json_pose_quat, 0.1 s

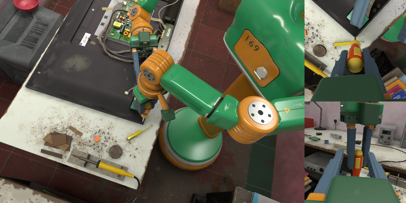R 358 -111 199, 34 94 1, 94 -34 -2, 42. L 389 -51 151, 1 -1 -100, -100 -6 0, 25. Camera 546 140 771, -27 -30 -92, -88 45 11
{"right": {"position": [0.358, -0.111, 0.199], "rotation": [0.412, -0.581, -0.398, -0.578], "gripper": 0.042}, "left": {"position": [0.389, -0.051, 0.151], "rotation": [0.001, 0.729, -0.685, 0.005], "gripper": 0.025}}

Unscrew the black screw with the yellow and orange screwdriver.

{"right": {"position": [0.358, -0.111, 0.198]}, "left": {"position": [0.389, -0.051, 0.158], "rotation": [0.007, 0.746, -0.666, 0.001], "gripper": 0.000}}
